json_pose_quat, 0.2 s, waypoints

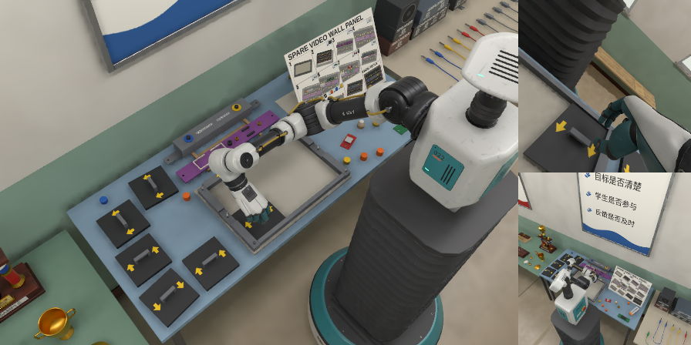R 361 -348 93, -1 2 -100, -11 99 2, 26, tips 15 26 125, 24 67 125, 6 68 125, -10 40 66, -22 39 59. Base. Camera 817 211 1367, -36 -44 -82, -76 65 -1
{"arm": {"position": [0.361, -0.348, 0.093], "rotation": [0.004, 0.056, -0.998, -0.009], "gripper": 0.026, "thumb": [0.015, 0.026, 0.125], "index": [0.024, 0.067, 0.125], "middle": [0.006, 0.068, 0.125], "ring": [-0.010, 0.040, 0.066], "little": [-0.022, 0.039, 0.059]}, "base": [0.000, 0.000, 0.000]}

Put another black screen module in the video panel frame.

{"arm": {"position": [0.359, -0.348, 0.094], "rotation": [0.003, 0.056, -0.998, -0.009], "little": [-0.021, 0.039, 0.059]}, "base": [0.012, 0.000, 0.000]}
